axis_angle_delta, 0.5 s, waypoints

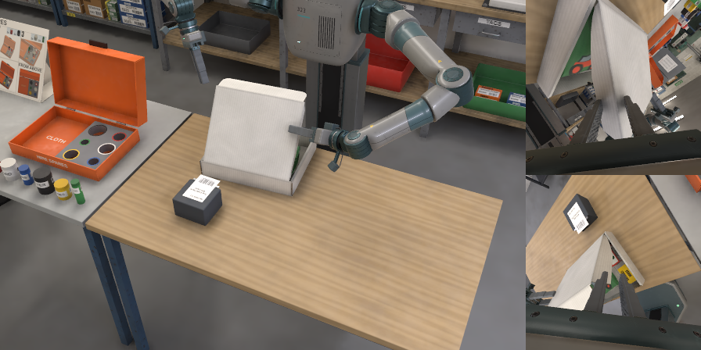R 496 -264 1081, 23 37 -90, -61 -67 -43, 24. L 525 107 997, -33 -90 -30, 73 -44 52, 45. Base. Camera 1958 737 2183, -66 -35 -66, -45 89 -3

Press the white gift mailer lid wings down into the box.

right position: 3.2 0.4 -7.5; rotation: -0.14 -0.53 -0.84 0.5; gripper: 0.0
left position: 0.0 0.0 0.0; rotation: 0.28 0.96 -0.06 0.1; gripper: 4.9
base: 0.0 0.0 0.0
